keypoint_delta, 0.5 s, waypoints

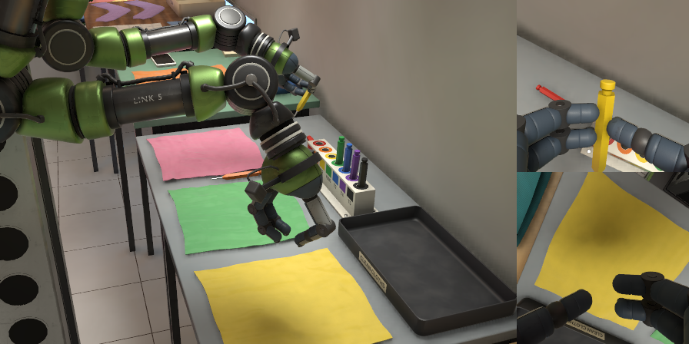R 46 487 723, 1 100 0, -79 0 61, 17, tips 0 -18 129, 12 17 131, -12 17 131. L 118 454 1283, 65 72 26, 56 -23 -80, 7, tips 0 12 129, 12 -12 130, -12 -12 130. Base. Camera 634, 0 46 89, 100 0 0

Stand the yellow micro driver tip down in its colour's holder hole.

R500500500504500497497500503t500500500i500500500m500500500 L489532467556416450582408448t500496498i500505497m500505497 B500500500
